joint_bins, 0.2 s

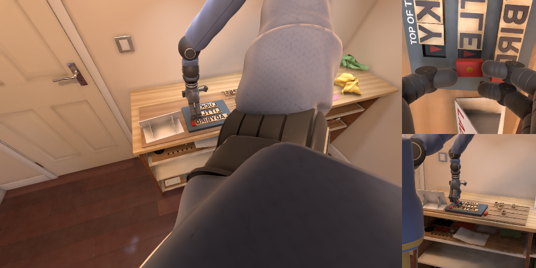R joints -24 122 -17 122 -38 4 -11, 483 -627 65, 1 -1 -100, -74 67 -1, 27, tips 0 -26 159, 15 25 160, -15 22 159. Torso joints 739. Base. Head -59 51. Camera 94 -74 709, 32 -53 -78, -86 -52 0

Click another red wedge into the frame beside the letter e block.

124 126 131 127 128 126 128 40 128 128 128 128 128 128 128 128 128 128 128 128 128 128 128
